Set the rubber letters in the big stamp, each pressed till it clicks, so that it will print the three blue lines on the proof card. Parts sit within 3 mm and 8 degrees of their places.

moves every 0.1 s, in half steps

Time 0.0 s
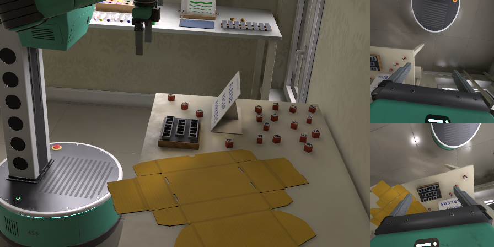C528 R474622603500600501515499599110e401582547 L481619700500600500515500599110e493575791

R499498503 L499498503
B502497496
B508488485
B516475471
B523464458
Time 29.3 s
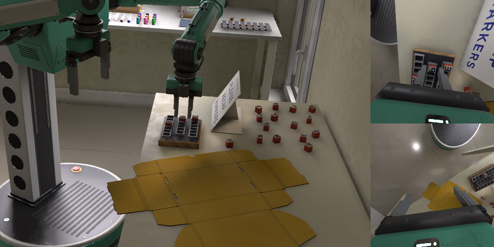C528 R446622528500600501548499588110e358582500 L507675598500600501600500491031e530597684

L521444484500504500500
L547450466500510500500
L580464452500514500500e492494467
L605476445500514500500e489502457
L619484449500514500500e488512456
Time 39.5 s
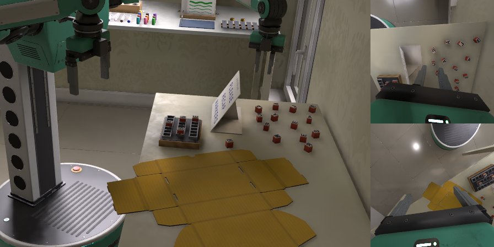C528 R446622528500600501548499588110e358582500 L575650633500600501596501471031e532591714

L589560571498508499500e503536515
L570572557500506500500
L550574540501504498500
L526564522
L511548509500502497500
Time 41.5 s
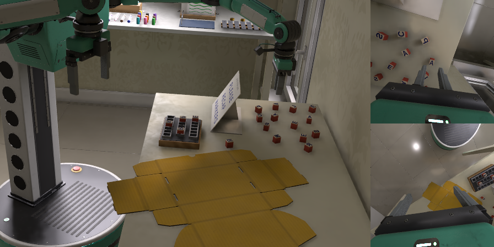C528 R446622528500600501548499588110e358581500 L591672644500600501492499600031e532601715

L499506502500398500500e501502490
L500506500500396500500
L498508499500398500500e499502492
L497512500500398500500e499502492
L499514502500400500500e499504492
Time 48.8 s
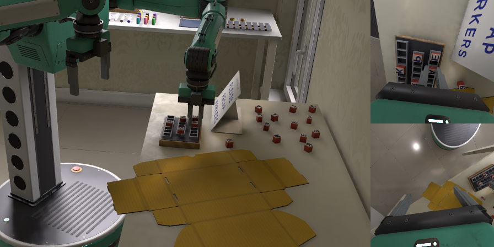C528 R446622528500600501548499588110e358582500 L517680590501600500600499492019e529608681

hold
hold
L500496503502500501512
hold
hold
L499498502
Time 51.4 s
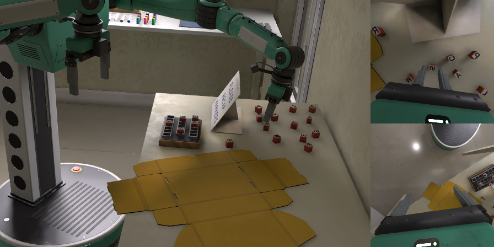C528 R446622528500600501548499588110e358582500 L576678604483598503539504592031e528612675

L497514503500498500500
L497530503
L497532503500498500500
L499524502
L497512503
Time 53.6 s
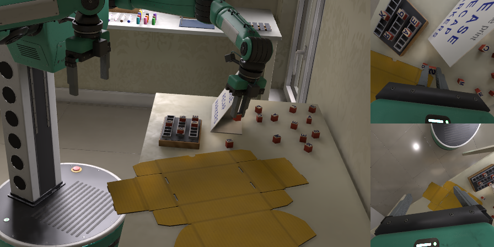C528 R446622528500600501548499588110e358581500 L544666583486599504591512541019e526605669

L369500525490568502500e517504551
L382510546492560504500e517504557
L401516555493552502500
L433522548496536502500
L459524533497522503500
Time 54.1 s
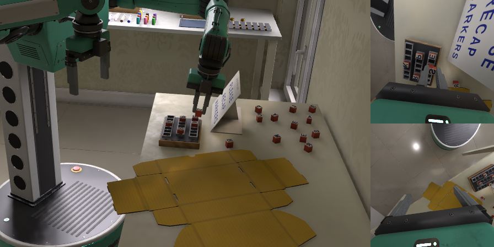C528 R446622528500600501548499588110e358581500 L518670594487599504599514494019e530607683

L480516520499510502500
hold
L500498503500500500500
hold
L500502503
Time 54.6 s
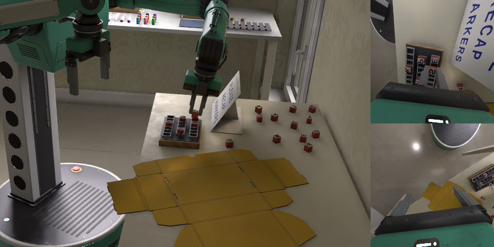C528 R446622528500600501548499588110e358581500 L517672595486599504599514491019e530609685

L500516503
L500528503
L500526503
L500516503
L500506506
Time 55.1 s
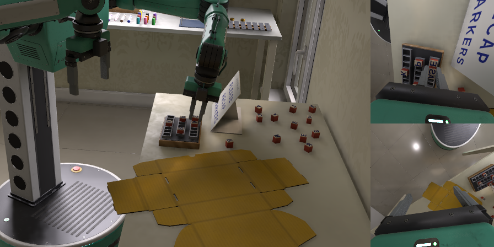C528 R446622528500600501548499588110e358581500 L517677595486599504599514491019e530612685

L503504505
L505506507505500494500
L505508507512500486500e495484472
L503510505518500481500
L500512503521500478500
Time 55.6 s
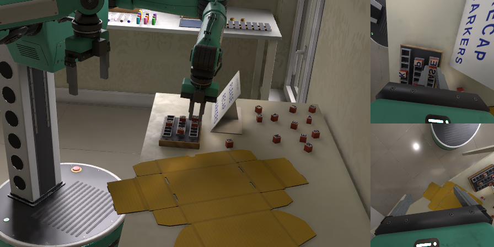C528 R446622528500600501548499588110e358581500 L517677595496599513599505491019e529608680

L500514503514500486500
L502514504505500494500
hold
hold
L500498506
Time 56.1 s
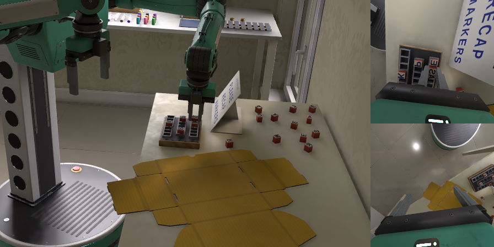C528 R446622528500600501548499588110e359581500 L517677595501599517600501491019e528607676

L500484506
L500474503492500494500
L497472503482500487500
L497480503479500485500
L500486503480500486500
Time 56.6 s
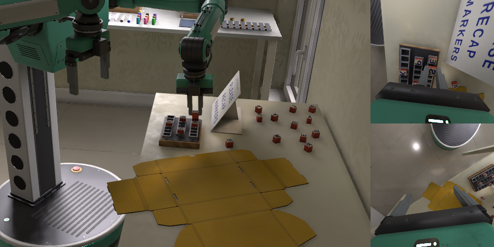C528 R446622528500600501548499588110e358582500 L517672595510599505599491492019e530604681

L499492502488500492500
hold
hold
hold
L502514504e500502500
L500528506500498500500
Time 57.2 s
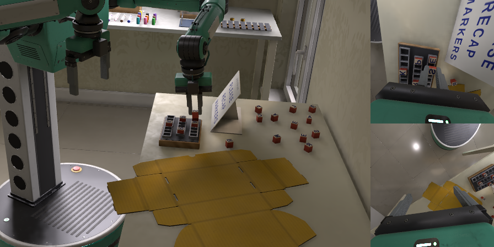C528 R446622528500600501548499588110e358581500 L517673595512599502599488492019e530603684

L499524504
L497514503
L496506505
L496504507
L496506507506500505500
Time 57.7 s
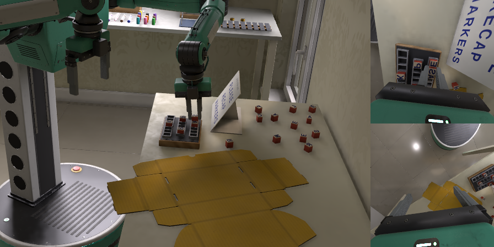C528 R446622528500600501548499588110e358581500 L517677596512599502599488493019e530605684

L498504506513500509500
L499508502520500514500
L501510498523500517500
L501510498515500513500
hold
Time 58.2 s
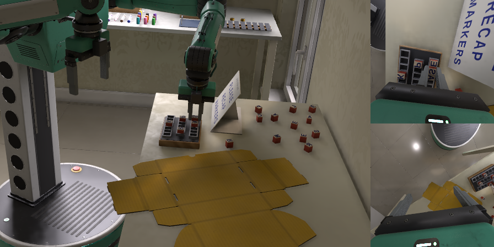C528 R446622528500600501548499588110e358581500 L517677596501598518600501493019e528606676

L502508501
hold
L502506501
L502496501
L502484501
L499476502508500506500
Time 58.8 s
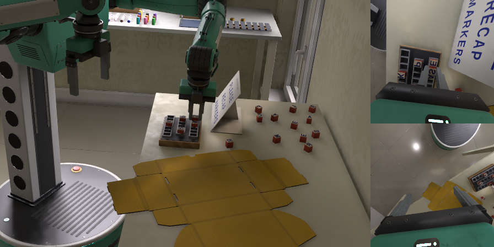C528 R446622528500600501548499588110e358582500 L517676595500598518600501493019e528606677

L497474503518500513500
L499480502521500515500
L500486500520500514500
L499492502512500508500
hold
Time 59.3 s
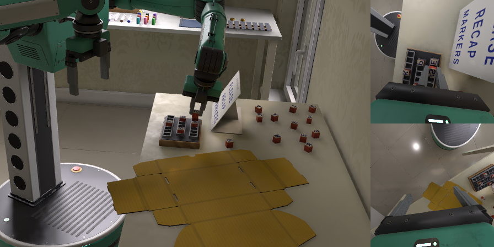C528 R446622528500600501548499588110e358581500 L517672595489594533599514494019e526606669

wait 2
L500498503
hold
L500498503
L502500504
Le500494494
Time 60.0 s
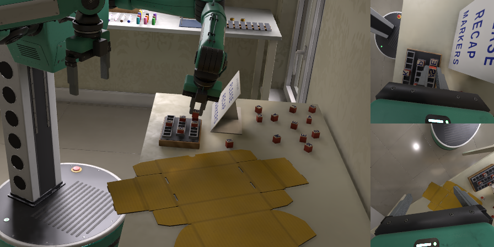C528 R446622528500600501548499588110e358581500 L517672595489594533599514494019e526606669

hold
hold
L499498502
L499506502
L496520502
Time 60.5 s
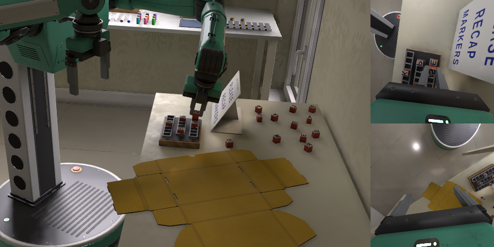C528 R446622528500600501548499588110e358582500 L517673595489594533599514494019e526605669

L496526502
L499520502
L500510503
L500502500
L501500498496500499500
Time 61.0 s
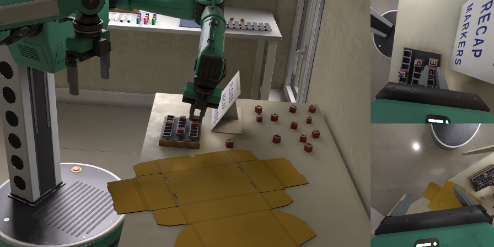C528 R446622528500600501548499588110e358582500 L517677595489594533599514494019e525608668

L501502498490500494500
L500504503483500489500
L498506506477500483500
L498504506480500486500
L498500506490500494500
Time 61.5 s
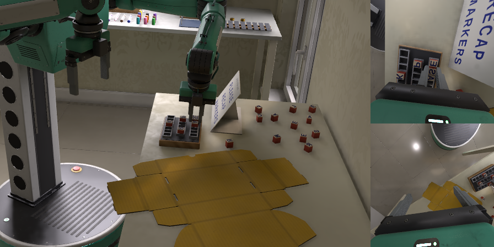C528 R446622528500600501548499588110e358582500 L517678595500598518600501492019e528607675

hold
hold
hold
L497516503
L498532506
L498538506
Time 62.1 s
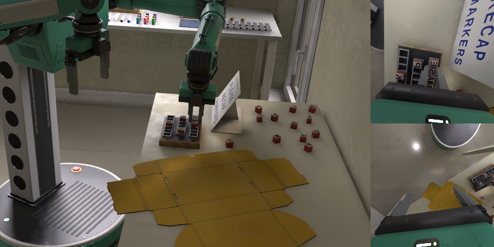C528 R446622528500600501548499588110e358582500 L517679595500598518600501493019e528608676

L499534504
L499518504502502501500e498504496
L499502504
L498498506
hold
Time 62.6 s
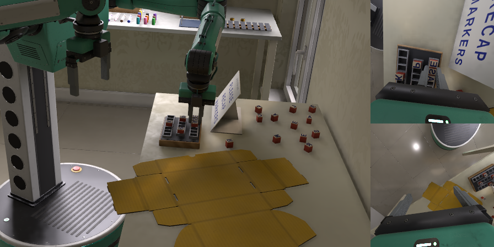C528 R446623528500600501548499588110e358581500 L517680595501598517600501492019e528607676

hold
L497498503
hold
L499498502502500501512
hold
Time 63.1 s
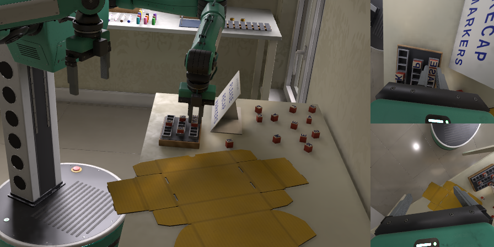C528 R446622528500600501548499588110e358581500 L517680595501598518600501492025e528607676

hold
hold
L499494504
L500472503
L504450498498498499500
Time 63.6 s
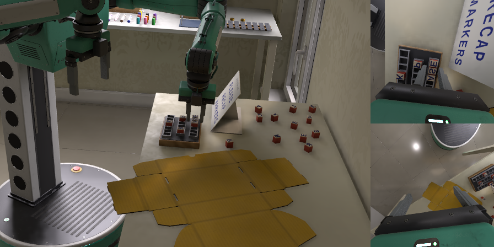C528 R446622528500600501548499588110e358581500 L517677596500598518600501492031e528606676

L521444481494490498500
L546452461488478498500
L575476440486470498500e489494470
L592500426484468497500e483510449
L584524429484470497500e480528449
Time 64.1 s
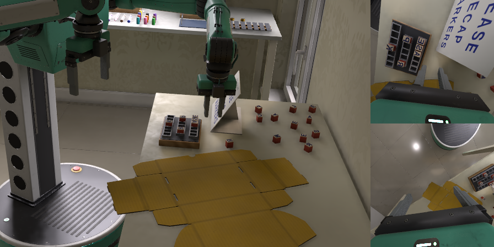C528 R446622528500600501548499588110e358582500 L533668582499600508599500513031e526603670

L568544445487474497500e479532451
L540550468491484498500e484538463
L517540486494494498500e490530484
L504526498
hold
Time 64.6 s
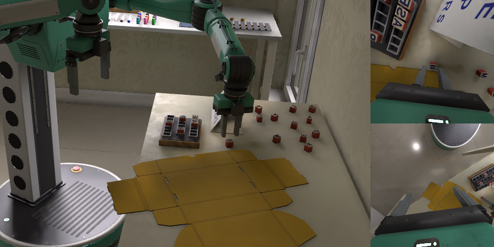C528 R446622528500600501548499588110e358581500 L543679574500600501597500526031e523610663

L500500503
hold
L500500503
L500512503
L502526504
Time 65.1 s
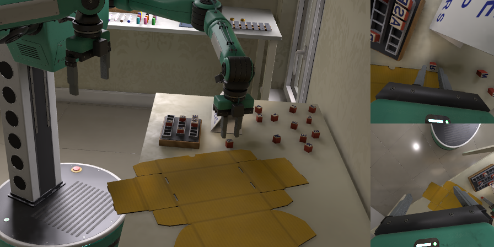C528 R446622528500600501548499588110e358581500 L543680574500600501597500526031e523611663

L502528504
L500522503
L497512503
hold
hold
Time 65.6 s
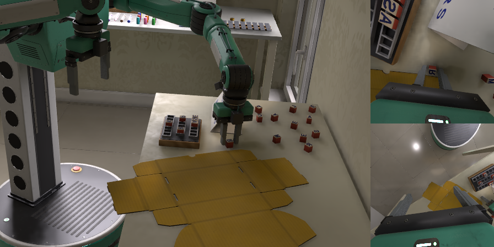C528 R446622528500600501548499588110e358581500 L543686574500600501597500526031e523614663

L500498503500500500469
hold
L499498502
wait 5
L497498503
hold
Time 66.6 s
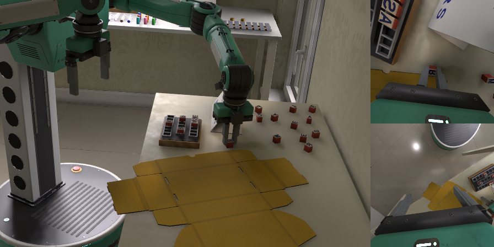C528 R446622528500600501548499588110e358581500 L543686574500600501597500526019e522614663

hold
hold
L499472502
L497448503498506499500
L489440507498538499500e507464511
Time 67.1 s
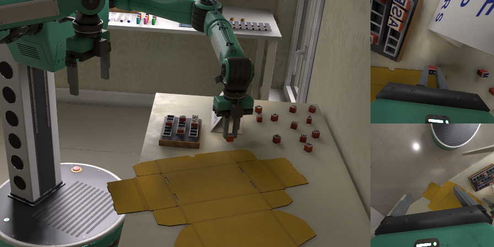C528 R446622528500600501548499588110e358581500 L543679574500600501598499520019e523612664

L481448513497572497500
L472458518497588497500
L465466523498594496500e512482532
L458474525497596495500e514484530
L454478526498596493500e512490532
